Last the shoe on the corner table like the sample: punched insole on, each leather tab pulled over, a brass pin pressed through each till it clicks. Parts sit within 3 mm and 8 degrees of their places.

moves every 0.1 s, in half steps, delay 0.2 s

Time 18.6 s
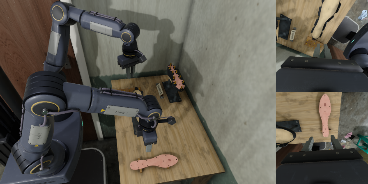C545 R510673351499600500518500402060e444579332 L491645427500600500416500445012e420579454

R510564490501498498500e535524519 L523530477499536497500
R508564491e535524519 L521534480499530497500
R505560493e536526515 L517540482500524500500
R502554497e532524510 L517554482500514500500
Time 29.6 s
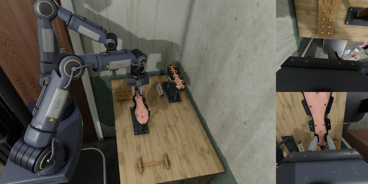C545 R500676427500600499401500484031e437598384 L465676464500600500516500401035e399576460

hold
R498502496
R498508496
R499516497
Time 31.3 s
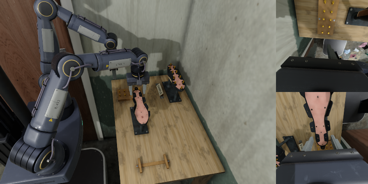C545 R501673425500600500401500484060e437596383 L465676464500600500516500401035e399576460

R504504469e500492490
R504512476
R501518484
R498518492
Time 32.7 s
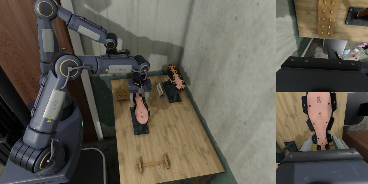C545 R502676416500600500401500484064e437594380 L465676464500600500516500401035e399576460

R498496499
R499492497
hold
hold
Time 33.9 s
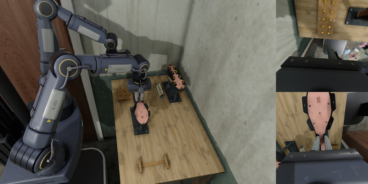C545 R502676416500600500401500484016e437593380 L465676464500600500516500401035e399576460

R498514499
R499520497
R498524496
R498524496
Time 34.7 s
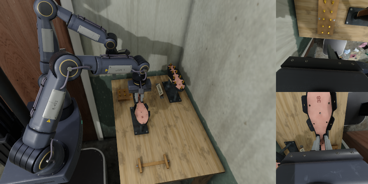C545 R503677416500600500401500484016e437594380 L465676464500600500516500401035e399576460

R498498496500500500540
R498484496500500500540
R498474492500500500540
R498474484500500500538
R502484475
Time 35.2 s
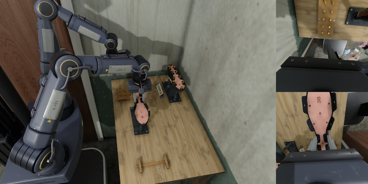C545 R503676416500600500401500484041e437594380 L465676465500600500516500401035e399576460

R505494467
R505498460
R505500460
R504504466
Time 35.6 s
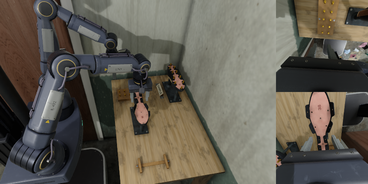C545 R503673411500600500401500484073e437591377 L465676464500600500516500401035e399576460

R502510475
R501512484
R500512493
R498508496
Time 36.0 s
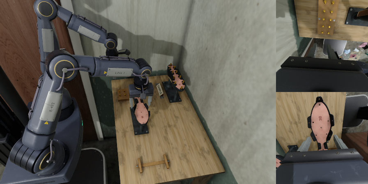C545 R504674404500600500401499484079e437589374 L465676464500600500516500401035e399576460

hold
hold
R498498499501500498460
R498498499501500498460
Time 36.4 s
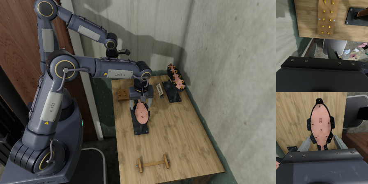C545 R504676404500600500401499484079e437589374 L465676465500600500516500401035e399576460

R498498499500500500460
hold
R499500497500500500460
R499500497500500500466
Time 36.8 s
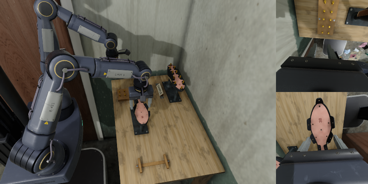C545 R504676404500600500401500484077e437589374 L465676464500600500516500401035e399576460

hold
hold
hold
hold
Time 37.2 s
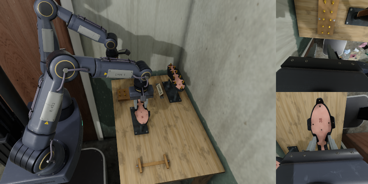C545 R504676404500600500401500484039e437589374 L465676464500600500516500401035e399576460

R497500498
R497506498
R497512498
R498520499
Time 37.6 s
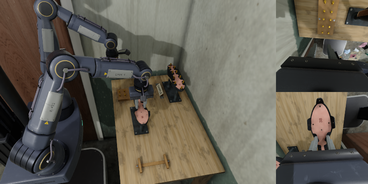C545 R504676404500600500401500484029e437589374 L465676464500600500516500401035e399576460

R498526499
R497524498
R497524498500500500540
R497518498500500500540
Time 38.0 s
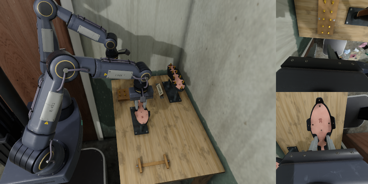C545 R504677404500600500401500484029e438589374 L465676464500600500516500401035e399576460

R498510499500500500540
R498498499500500500540
R498484496500500500540
R498476492500500500540
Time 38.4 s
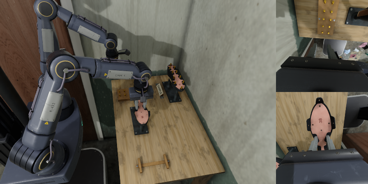C545 R504677404500600500401500484029e438590374 L465676464500600500516500401035e399576460

R498476484500500500540
R501484474500500500540
R504492466500500500540
R505498460500500500540
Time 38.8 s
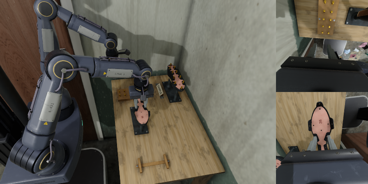C545 R504673402500600500401500484043e437588373 L465676464500600500516500401035e399576460

R507500458
R503504463
R501510474
R500514486
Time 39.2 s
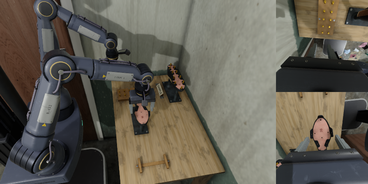C545 R506673394500600500401500484090e437586369 L465676464500600500516500401035e399576460

R500514493
hold
R498502496
hold
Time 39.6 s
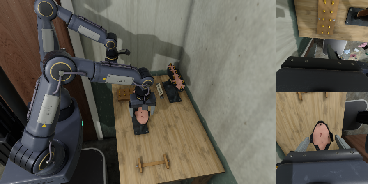C545 R506675391500600500401499484090e438586368 L465676464500600500516500401035e399576460

R499498497501500498460
R498498499501500498460
R498498499500500500460
R498500499500500500460
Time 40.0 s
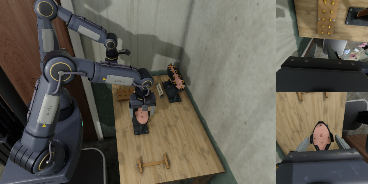C545 R506676391500600500401500484089e438585367 L465676464500600500516500401035e399576460

R499500497500500500473
hold
hold
hold
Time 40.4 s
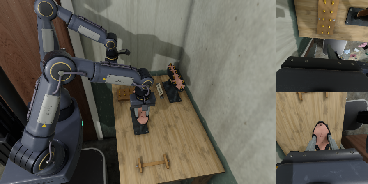C545 R506676391500600500401500484041e438585367 L465676464500600500516500401035e399576460

R497504498
R497510498
R498516499
R498524499
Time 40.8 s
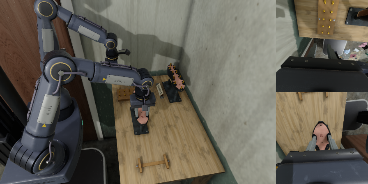C545 R506676391500600500401500484040e438585367 L465676464500600500516500401035e399576460

R497524498
R497524498
R497516498500500500460
R497498498
R500484490 L509498494500500500465
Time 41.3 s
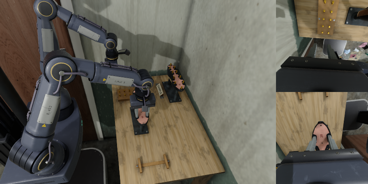C545 R506677391500600500401500484040e439586368 L465676464500600500516500401035e399576460

R501470477 L523496487
R505472453 L546496475
R510486429e502486472 L570496465
R512498421 L590498457
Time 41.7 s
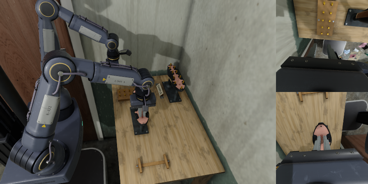C545 R506674389500600500401500484002e438585366 L468676463500600499516499401035e401576460

R510504436 L598498453
R506508456 L592498444
R501514477 L578498435
R497514501 L557498435
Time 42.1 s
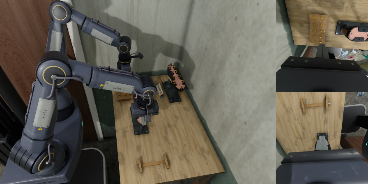C545 R508673376500600500401500484000e438582359 L483676456500600500516500401000e417580459

R493508522 L532498447
R491502530 L515500457
R491502530 L506502463
R494506523 L503504471
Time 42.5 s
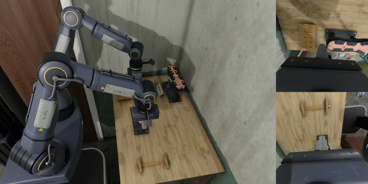C545 R508676373500600500401500484000e439582360 L498675442500600500516500401000e428583454

R497508512 L501508484
R498512503 L499514494
R497518501 L499518497500500500500
R498520499 L499518497
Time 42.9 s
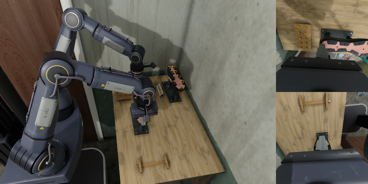C545 R507676379500600500401500484000e439583362 L499676436500600500516500401000e430583452

hold
hold
R498504499 L499500497
R497484498 L500484500500500500520
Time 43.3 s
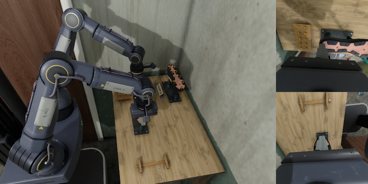C545 R507677379501600500401501484000e439583362 L499677436500600500516500401000e431584451

R495456494 L501472513
R488436482500500500540 L501468530
R479446459500500500540 L508484556
R471466439500500500540 L515506578
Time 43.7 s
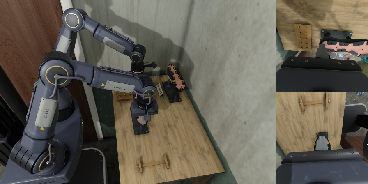C545 R507673379500600500401500484000e437582361 L500674437500600500516500401002e430583452

R462480421500502500540 L516532586
R455486409500500500540 L515554581
R453490405500500500540 L512574561
R453492405498500499540 L508590542
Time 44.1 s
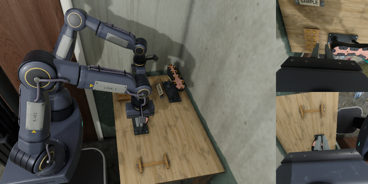C545 R502665369500600500401500484005e430576351 L503674449500600500516500401020e431586456

R453490405498500499529 L503598521
R455490406 L500596507
R457490410499500502500e463496419 L498578499
R461492418 L498558499
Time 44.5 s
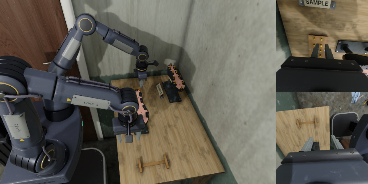C545 R492663349501600500401501484062e420571333 L506691461500600500516500401020e439594461

R470492438 L498540499
R478494458 L498528499
R489496478 L497514501
hold
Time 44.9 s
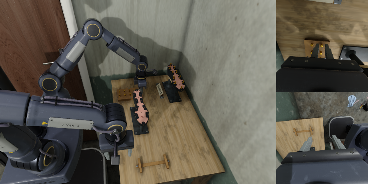C545 R483661332500600500401500484070e412571314 L506707462500600500516500401020e445599461

R497498501
L500498500500500500480
hold
L498500499
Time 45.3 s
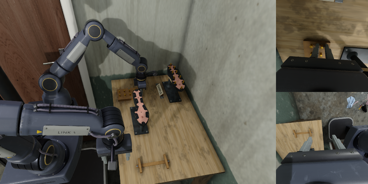C545 R481661328500600500401500484070e411572309 L506710462500600500516500401020e446600461

hold
hold
hold
hold
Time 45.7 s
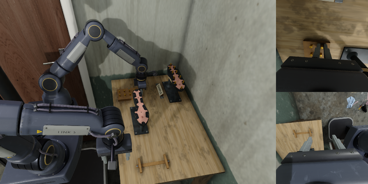C545 R481661328500600500401500484070e411572309 L506710462500600500516500401009e446600461

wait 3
R496500499 L499498502
hold
hold
R497498501
hold
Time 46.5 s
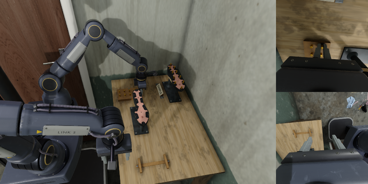C545 R481661328500600500401500484070e411572309 L506710462500600500516500401008e446600461

hold
L497488501
L497478501
L497466501
L497456501
L498432499e472476502
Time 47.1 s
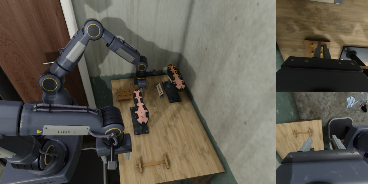C545 R481661328500600500401500484070e411572309 L506707462500600500516500401008e445599461

L498410496
L498394492
L499390480
L501398460
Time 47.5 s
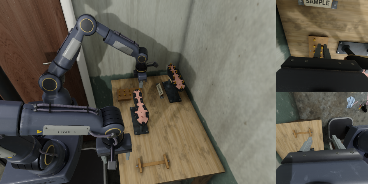C545 R481661328500600500401500484070e411572309 L506694462500600500516500401008e439594461

L501410438
L504430416
L504456401
L505476390
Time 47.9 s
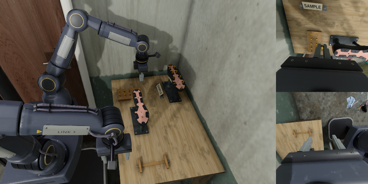C545 R481661328500600500401500484070e411572309 L506670451500600500516500401008e432586457

L506488385
L504496387
L503498389
L504500384
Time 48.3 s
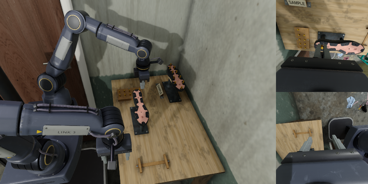C545 R481661328500600500401500484070e411572309 L507666428500600501516501401008e434585448

L504500387
L504500387
L505500390
L504502401
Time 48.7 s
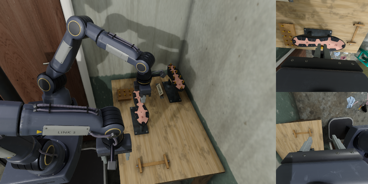C545 R481661328500600500401500484070e411572309 L507666403500600501516501401008e439586437

L502506419
L501518445
L500528471
L500520493
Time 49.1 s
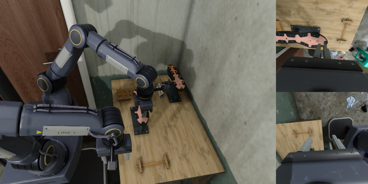C545 R481661328500600500401500484070e411572309 L508666384500600501516501401008e444589425

L497508501
hold
hold
hold
